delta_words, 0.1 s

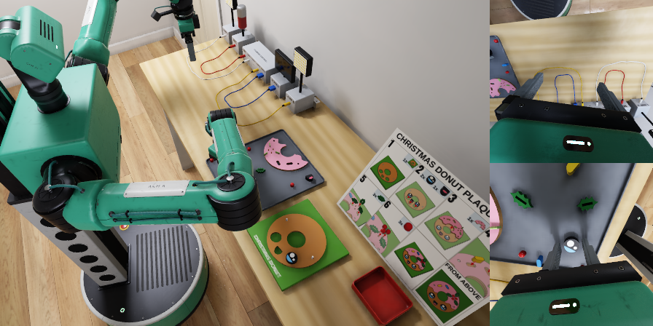R -108 901 731, 0 100 0, -68 0 -73, 43. L -232 666 1085, 0 100 0, -21 0 98, 110. Base. Camera 925, -4 77 63, 100 6 0

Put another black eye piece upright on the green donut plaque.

R left 1 close 22 L right 0 tipaway 0 B500500500
